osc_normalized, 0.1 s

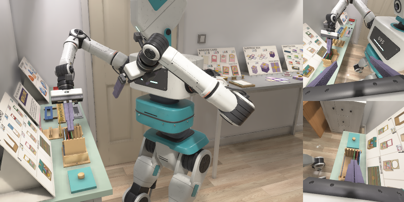R 468 -145 124, 27 52 -81, 89 -45 0, 1. L 339 94 320, -29 -70 -65, -96 19 22, 128. Base. Camera 986 794 579, -70 -65 -31, -68 73 1

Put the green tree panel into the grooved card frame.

[0.000, 0.000, 0.000, 0.000, 0.000, 0.000, 0.79, 0.000, 0.000, 0.000, 0.000, 0.000, 0.000, -1.00, 0.000, 0.000, 0.000]
